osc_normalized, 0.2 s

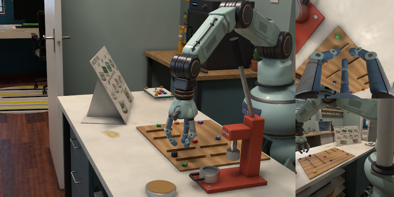R 540 345 77, -1 -1 -100, 32 -95 1, 28, tips 0 -22 147, 19 11 147, -19 11 147. Base. Camera 1094 1587 590, -32 -91 -26, -95 32 2

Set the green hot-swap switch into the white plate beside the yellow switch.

[0.051, 0.176, -0.064, 0.004, 0.003, 0.057, 0.61, 0.000, 0.000, 0.000, 0.000, 0.000, 0.000, 0.000, 0.000, 0.000, 0.000, 0.000, 0.000]
